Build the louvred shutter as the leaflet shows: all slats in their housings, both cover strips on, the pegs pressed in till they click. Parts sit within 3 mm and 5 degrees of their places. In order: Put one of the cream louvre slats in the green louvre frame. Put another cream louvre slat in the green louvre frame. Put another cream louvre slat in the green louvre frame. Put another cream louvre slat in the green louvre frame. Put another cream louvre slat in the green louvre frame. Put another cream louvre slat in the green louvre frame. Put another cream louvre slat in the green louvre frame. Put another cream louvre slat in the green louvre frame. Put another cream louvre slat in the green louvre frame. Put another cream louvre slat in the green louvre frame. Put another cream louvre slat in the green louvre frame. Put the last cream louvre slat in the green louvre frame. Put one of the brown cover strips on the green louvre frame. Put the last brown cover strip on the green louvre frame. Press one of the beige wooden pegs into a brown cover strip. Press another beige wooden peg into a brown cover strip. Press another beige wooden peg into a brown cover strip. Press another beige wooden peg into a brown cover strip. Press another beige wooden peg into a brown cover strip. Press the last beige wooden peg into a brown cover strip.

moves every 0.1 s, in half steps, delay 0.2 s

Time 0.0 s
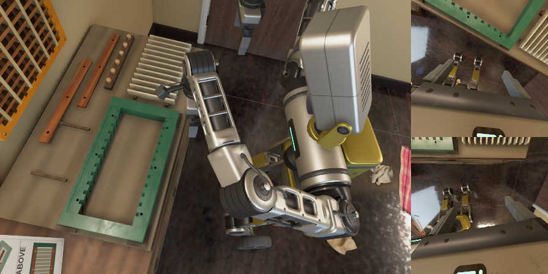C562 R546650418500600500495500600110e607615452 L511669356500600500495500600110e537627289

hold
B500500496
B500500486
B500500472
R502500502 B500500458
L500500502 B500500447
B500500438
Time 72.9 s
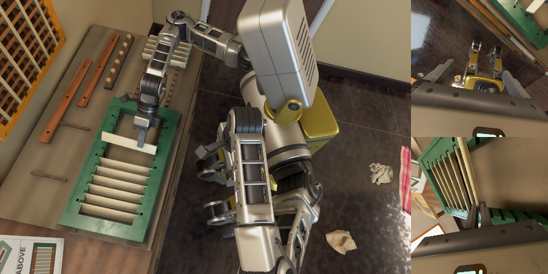C562 R472716352484582445515557581007e498673452 L535669322500600500479500598110e543625251

hold
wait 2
R498506496
R496514490
R498516488
R500512490
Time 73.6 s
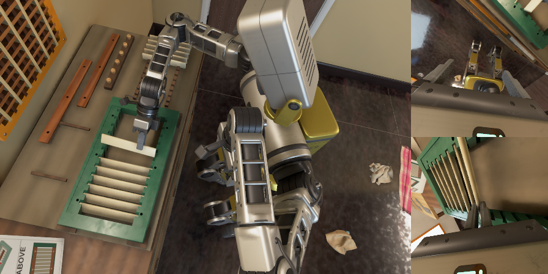C562 R471718350483582445515557581007e497674451 L535669322500600500479500598110e543625251

R506506494
R510502498
R506502498498498498500
R502502498498496494500
R500504496498494492500
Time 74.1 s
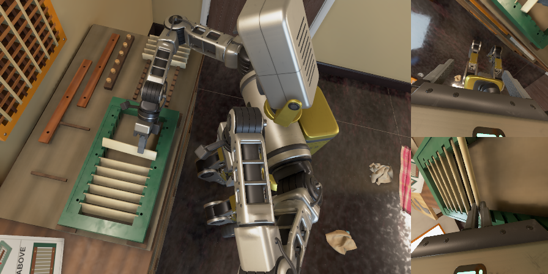C562 R472720349483582445515557580007e497675449 L535669322500600500479500598110e543625251

R500508494500494494500
R498516490
R496522486
R496526484
R496526484
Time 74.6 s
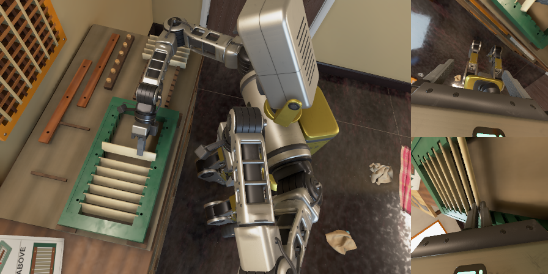C562 R471722347489582444515557581007e496676448 L535669322500600500479500598110e543625251

R496520486500500500500
R498512492
R500506496
hold
hold
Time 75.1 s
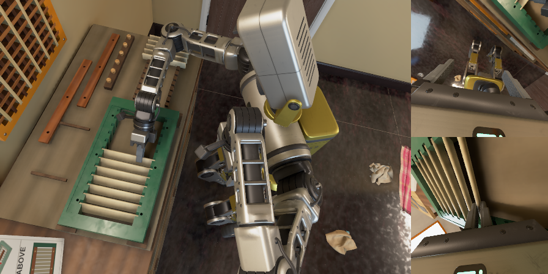C562 R471727343489582444515557580007e495679444 L535669322500600500479500598110e543625251

hold
R500500500500500500511
hold
hold
hold
R500490508
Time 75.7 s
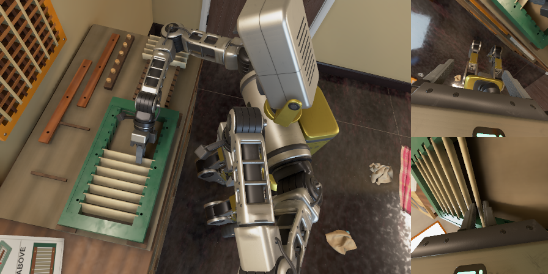C562 R471728343489582444515557580018e495680444 L535669322500600500479500598110e543625251

R504470520
R508454544502500500500
R514450570506500498500
R518462590512500496500
R520480602518500496500e546466566
R522494610520500496500e554468566
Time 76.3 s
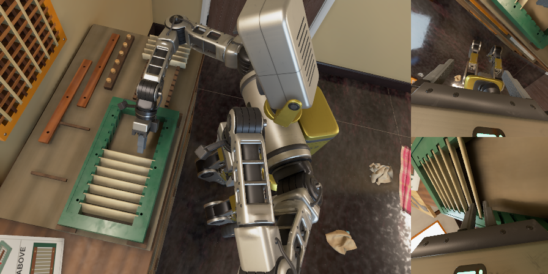C562 R472719352489583445516556582018e498675452 L535669322500600500479500598110e543625251

R524498614520500496500
R524498614520500496500
R522498614522500494500
R522498614522498494500
R522496614522498496500
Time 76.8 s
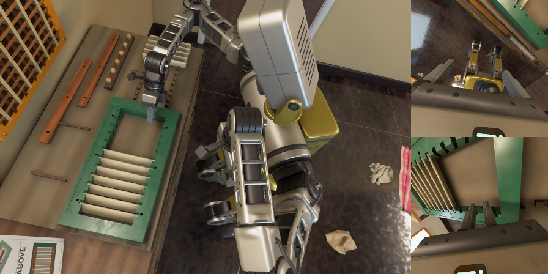C562 R478716382492591460517541590018e514668469 L535669322500600500479500598110e543625251

R522496614520500496500
R522496614520500496500
R524498614522500496500
R524496614522500496500
R522496616522500494500
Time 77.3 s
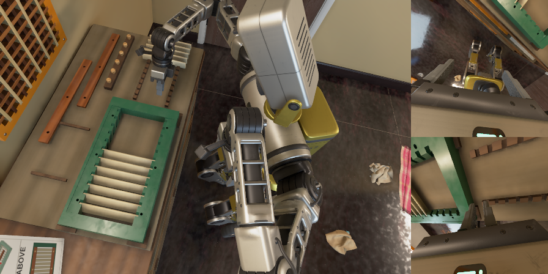C562 R484715412495597477518523596018e533664480 L535669322500600500479500598110e543625251

R522496616522500494500
R520496612522500496500
R520496606520500496500
R518496590516500496500e542500504
R514496564512500498500
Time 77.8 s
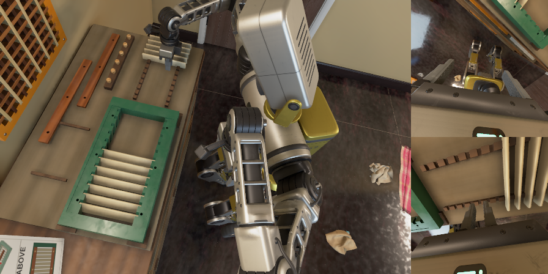C562 R490714442499600496518504598018e551661484 L535669322500600500479500598110e543625251

R506498536508500500500
R502500514
hold
R500500500
hold
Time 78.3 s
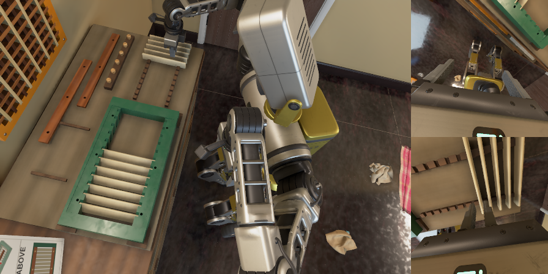C562 R493713457501600506518494598018e558661484 L535669322500600500479500598110e543625251

hold
R500516500
R500532502
R502544502
R502550502
R500544502
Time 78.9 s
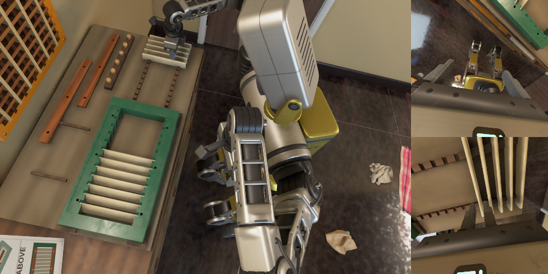C562 R493718457501600506518494598018e559661484 L535669322500600500479500598110e543625251

R500532502502500500500
R500520502
R500510500
hold
hold
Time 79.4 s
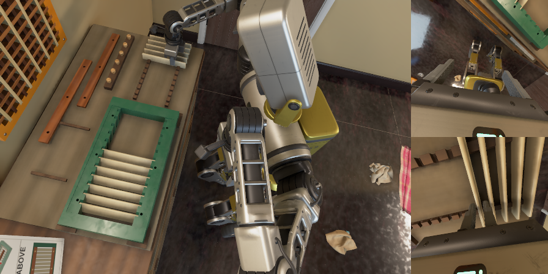C562 R494727458501600507518493598018e558660484 L535669322500600500479500598110e543625251

R500500500500500500482
hold
hold
hold
R500496500
R500478498
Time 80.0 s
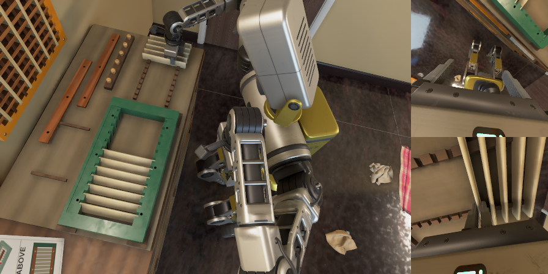C562 R494727458501600507518493598007e557660484 L535669322500600500479500598110e543625251

R498454494498500500500
R496434482496500500500
R492426462494500502500
R486448432488500504500
R480478406482502504500
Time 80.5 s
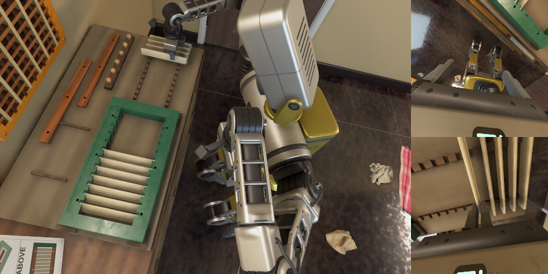C562 R493716455501600505518495598007e558660484 L535669322500600500479500598110e543625251

R478498394478502504500
R476502390478500506500
R478504390478500506500
R478504390478500506500
R478502392476500508500
